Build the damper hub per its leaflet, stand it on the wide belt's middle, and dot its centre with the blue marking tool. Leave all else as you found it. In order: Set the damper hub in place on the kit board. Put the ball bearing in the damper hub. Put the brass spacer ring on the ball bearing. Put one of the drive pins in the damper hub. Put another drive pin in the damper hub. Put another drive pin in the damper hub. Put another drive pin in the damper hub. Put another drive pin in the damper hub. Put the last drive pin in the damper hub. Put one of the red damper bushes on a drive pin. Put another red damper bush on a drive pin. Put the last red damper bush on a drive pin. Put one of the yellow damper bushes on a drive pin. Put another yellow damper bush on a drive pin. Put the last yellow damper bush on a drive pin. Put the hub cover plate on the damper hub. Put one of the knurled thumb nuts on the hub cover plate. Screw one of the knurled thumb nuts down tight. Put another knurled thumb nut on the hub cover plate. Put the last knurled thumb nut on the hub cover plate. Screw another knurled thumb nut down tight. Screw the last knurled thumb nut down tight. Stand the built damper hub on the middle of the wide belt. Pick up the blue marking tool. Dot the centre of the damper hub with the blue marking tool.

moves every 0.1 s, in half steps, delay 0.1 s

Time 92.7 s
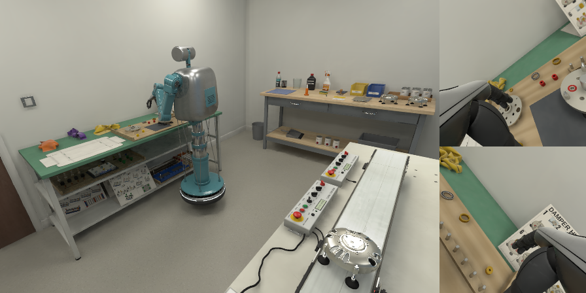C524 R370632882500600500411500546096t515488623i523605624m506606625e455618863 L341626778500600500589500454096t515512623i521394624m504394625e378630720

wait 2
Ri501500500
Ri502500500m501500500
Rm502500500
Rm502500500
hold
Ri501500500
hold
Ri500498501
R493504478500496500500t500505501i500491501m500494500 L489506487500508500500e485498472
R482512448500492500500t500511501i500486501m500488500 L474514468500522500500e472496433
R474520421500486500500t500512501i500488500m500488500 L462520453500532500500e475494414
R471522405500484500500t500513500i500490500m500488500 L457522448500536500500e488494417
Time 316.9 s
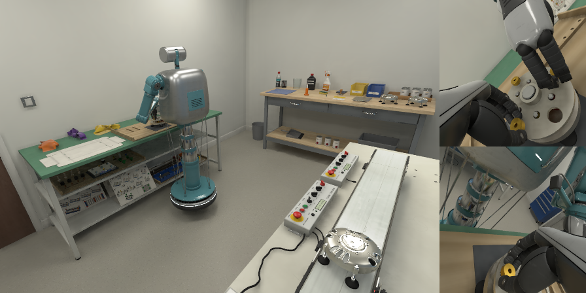C524 R353653814499600500505500400018t515530624i524563625m506564625e414586851 L334655793500600500565500424018t515471624i524439625m507437625e337627704

R500500500
Rt499509497i499497499
hold
R499502502
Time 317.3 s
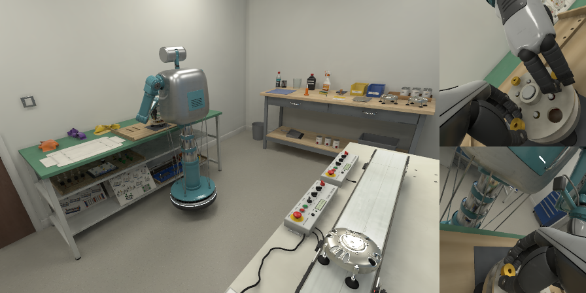C524 R353653813500600500508500400018t515530624i524563625m506564625e413586850 L334655793500600500565500424018t515471624i524439625m507437625e337627704

R499504502
R497506501
R497510501
R500512500
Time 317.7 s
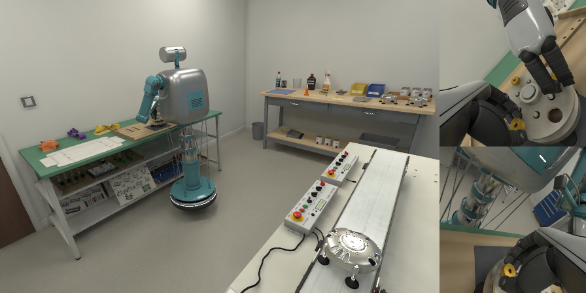C524 R353654813500600500508500400018t515530624i524563625m506564625e413587849 L334655793500600500565500424018t515471624i524439625m507437625e337627704

R500510500
R500506500
hold
hold
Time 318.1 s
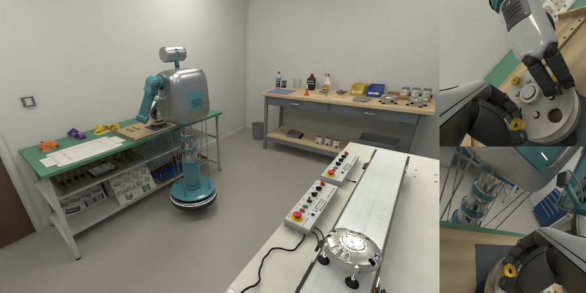C524 R352656813500600500508500400018t514530624i523562625m506563625e413588849 L334655793500600500565500424018t515471624i524439625m507437625e337627704

R500504500500544500500t501511498 L500506500498544499500
R500504500500586500500m500494498e572498540 L500506500498588499500t502488497i499505499m499505498
R502504501499598502500 L501504498501600498500
R501504503500594500500t501511497 L500504500501594498500
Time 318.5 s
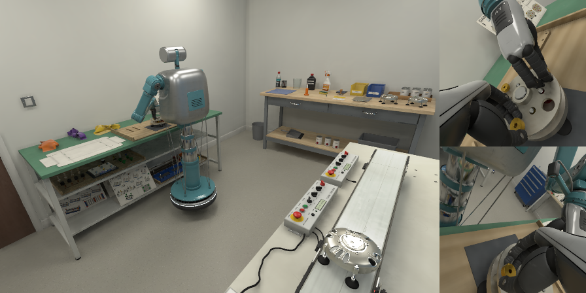C524 R352656813500600501469501405018t514530624i524563625m506563625e420588853 L334656792500600500530500405017t516470624i524439625m506437625e330623700

R501504503498588499500 L498504499501588498500
R502504501497584501500e550516508 L500504500499582497500
R503504499499582502500e557556490 L499504502498582499500
R501506498499588502500e558594467 L500504500500588500500
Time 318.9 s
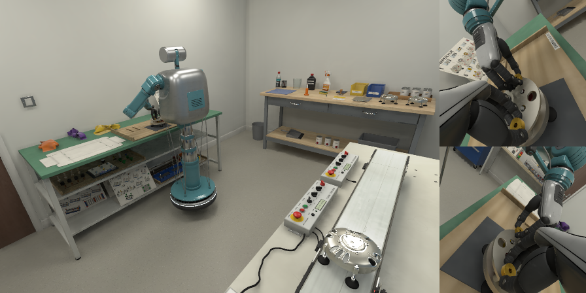C524 R352656813500600500419501442018t515531624i524563625m506564625e432587858 L334656792500600499468499405017t517470624i524439626m506438625e317612699

R502506501500598500500e543598453 L500504500501596498500t499488497i499506498
R501504503500606500500 L499504502498604499500
R501504503500608500500 L499504502500608500500
R501504503502610501500 L499504502500608500500
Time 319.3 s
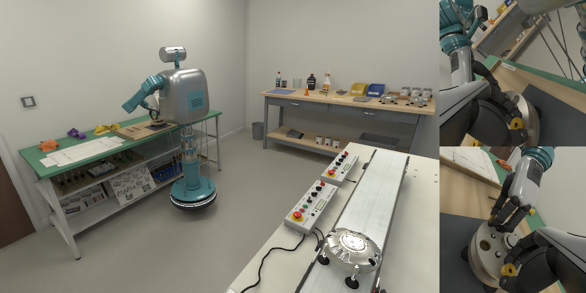C524 R352656813501600500400501509018t514531624i524563625m506564625e440605849 L334656792499600499414499450017t517470624i524439626m506438624e312605711

R501504503502610501500t501508498 L501504503500608500500t498490498i499505499m500504499
R501504503502610501500t500504499i500498500m500497499e445552419 L501504503498608499500t499496499i500502499m500502499
R503504504500606500500t499500500i500501500m500501500 L501504503498606499500t500501500i500499500m500499500
R503504504501574498500t499499500m500502500 L501504503500574500500t500501500
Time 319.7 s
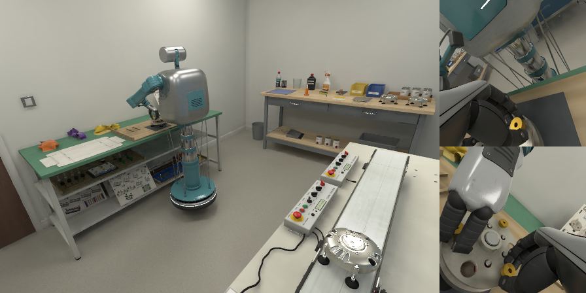C524 R352656813499600500437500577019t515530624i524564625m506564625e432618834 L334656792500600500403500526018t517471624i524438626m506438624e315599731

Rt500499500i500502500m500502500 L502502501500532500500t500501500i500498500m500498500
R500500500503506499500t500498500i500502500m500503500 Lt500502500i500498500m500497500
Rt500496500i500504500m500504500 Lt500504500i500495500m500495500
R500500500 Lt499505500i500493500m500495501
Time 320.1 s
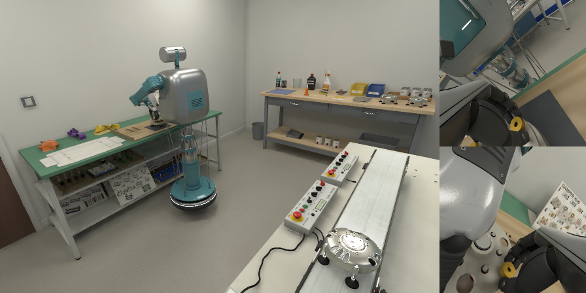C524 R353656813500600500456500590024t514528624i524566625m506567625e426622826 L334656792500600500412500547024t517474624i524435626m506435624e318597739

Rt501497500 Lt498503500i500495500
Rt501498500m500501500 Lt498501500m500498501
R498498499i500501500 L497498501
R496498498500490500500 L496498500500490500500
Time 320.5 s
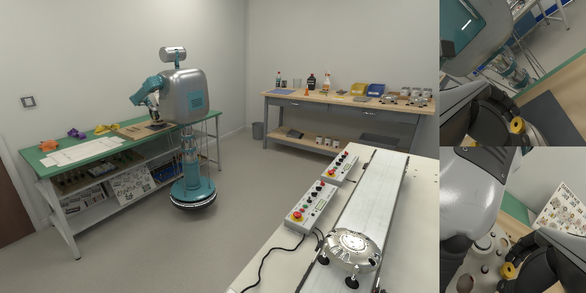C524 R353656813500600500456500590030t515524624i524569625m506570625e426622826 L334656792500600500412500547032t516477624i524430626m506431625e318597739

R496500500500450500500 L497498501500448500500
R499500502500408500500e555466576 L500500500500408500500
R503500499498390499500 L501500498500390500500
R503500499497386501500 L500500500500386500500m501499500
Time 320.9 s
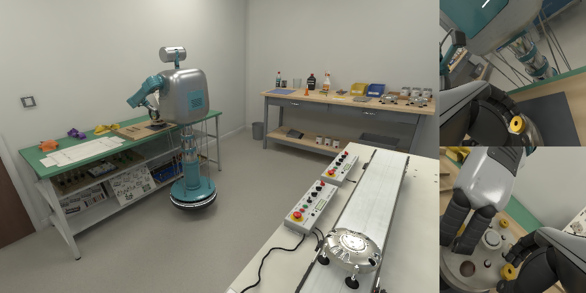C524 R352656813500600501421500562031t515524624i524570625m506570625e432618834 L333656792499600500400499504032t515477624i524430626m506430626e315600731

R501500498497386501500e540430578 L498500499500386500500
R500498500497388501500 L498500499501390498500
R499498502497396501500 L500500500503398499500
R499498502497406501500e478426542 L502500501503404499500
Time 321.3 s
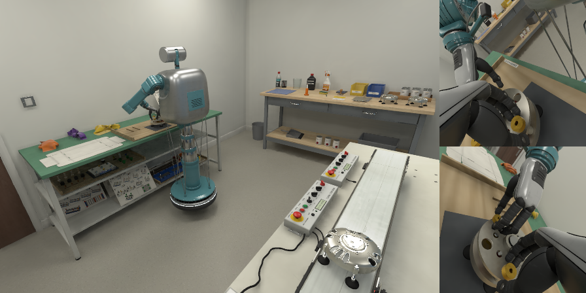C524 R352656813501600501401501484031t515524624i524570625m506570625e440605850 L333656792499600499429499430033t515477624i524430626m507430626e312606710

R501498503497410501500 L503500499503410499500
R500498504498412499500 L501500498503412499500
R497500501498412499500 L500500500501412498500
R496500498497404501500 L502500501500404500500
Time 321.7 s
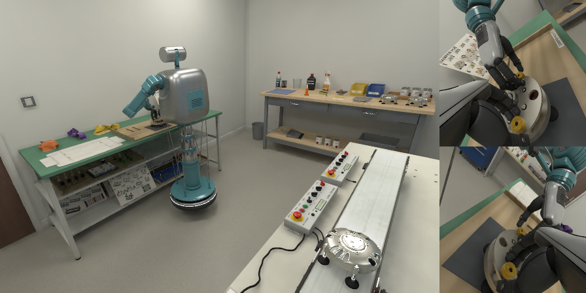C524 R352656813501600501432501426031t515524624i524570625m506570625e433592856 L333656792500600500488500401033t515477624i524430626m507429626e316612698

R498498499499396502500t500502500i500499500m500498500 L502502501500396500500t500497500i500504500m500503500
R500498500500390500500t500505500i500496500m500496500 L500500500500390500500t500495500i500506500m500506500
R500498500500388500500m500496500 L500500500499388502500t500495500i500507500
R498500499500388500500t500504500i500496500m500495500 L500500500499386502500t500495500i500507500m500506500e587542575
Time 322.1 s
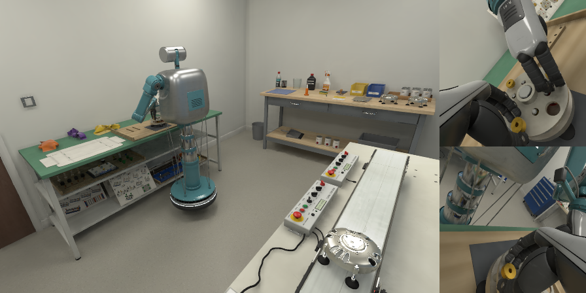C524 R352656813499600500503500400026t515527624i524568625m506567625e418592850 L333656792501600500561499420025t515474624i524434626m507434626e331623701

R500500500501392498500t500504500i500496500m500495500 L502500501499392502500t500501500i500507500m500506500
R500498500503428499500t500499500i500496500m500495500 L504500502499428502500t501500500i500507500m500506500
R500500500503476499500i500496500m500500501 L503500499497476501500i500501499
R500502500503536499500i500495500m500501500e523498521 L503502499497538501500t501492498i499502498m499502498
